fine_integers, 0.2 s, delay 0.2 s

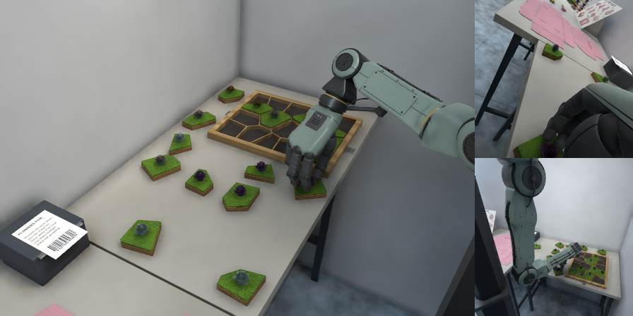R 309 143 38, 0 0 -100, -32 95 0, 27, tips 19 32 149, 31 78 150, 9 78 150, -13 49 79. Base. Camera -337 622 671, 73 -33 -59, -40 -92 2
30903,14313,3809,-5034,31002,-30,2694,1922,3174,14917,3107,7766,15035,852,7789,15048,-1311,4878,7945,0,0,0

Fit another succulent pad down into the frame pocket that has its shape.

30901,14309,4484,-5034,31005,-33,1130,2029,3936,14704,2996,7502,14924,753,7431,14904,-1311,4878,7545,-5,0,0
